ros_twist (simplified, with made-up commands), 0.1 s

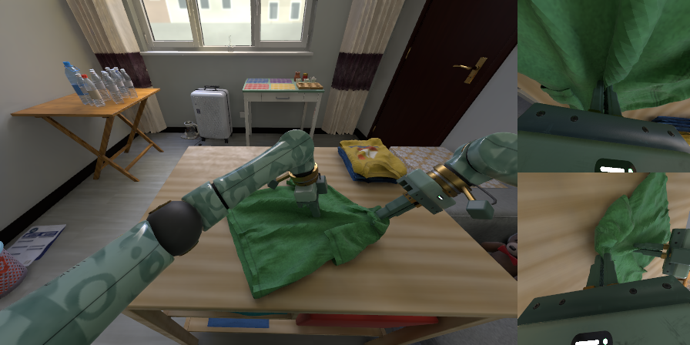R 504 -312 74, 0 58 -82, 0 82 58, 3. L 550 -164 30, -11 -38 -92, 95 -31 1, 4. Base. Head 0 39. Camera 237 0 424, 78 0 -63, 0 -100 0

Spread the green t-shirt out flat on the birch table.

right_twist: {linear: {x: -0.004, y: -0.031, z: 0.000}, angular: {x: 0.00, y: 0.00, z: 0.00}}
right_gripper: {position: 0.000}
left_twist: {linear: {x: 0.000, y: 0.000, z: 0.000}, angular: {x: 0.00, y: 0.00, z: 0.00}}
left_gripper: {position: 0.000}
cmd_vel: {linear: {x: 0.000, y: 0.000}, angular: {z: 0.00}}
head: {pan: 0.00, tilt: 0.00}
